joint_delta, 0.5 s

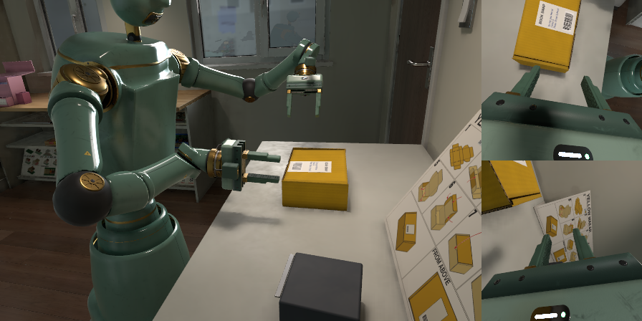R joints 64 53 -86 133 -6 -95 32, 549 -191 135, 100 2 -7, 7 0 100, 40. L joints 74 34 -35 88 131 -123 -4, 582 162 178, 0 -58 -81, -100 1 -1, 76. Torso joints 200. Base. Camera 673 -885 440, -26 89 -37, 96 26 -6

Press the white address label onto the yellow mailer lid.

done
